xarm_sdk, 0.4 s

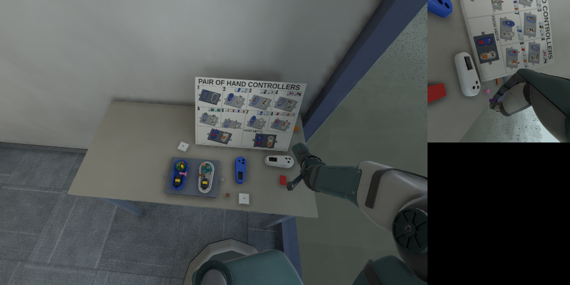R 367 468 86, 50 6 -86, 1 100 7, 0, tips 15 36 124, 16 56 125, 6 44 69. Base. Head 77 60. Camera -45 238 764, 11 48 -87, 98 -22 0
arm.set_servo_cartesian([366.7, 467.9, 85.9, 175.2, 30.2, 177.2])
arm.set_gripper_position(0)
arm.move_thumb(15.2, 36.3, 123.9)
arm.move_index(16.2, 56.5, 125.2)
arm.move_middle(6.2, 44.1, 68.7)
base.move(0.0, 0.0, 0.0)
head.move(77.3, 60.2)

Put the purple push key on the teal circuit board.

arm.set_servo_cartesian([269.8, 505.5, 108.3, 174.6, 29.8, 187.3])
arm.move_thumb(15.0, 40.4, 122.7)
arm.move_index(16.7, 52.8, 124.1)
arm.move_middle(6.1, 43.8, 68.9)
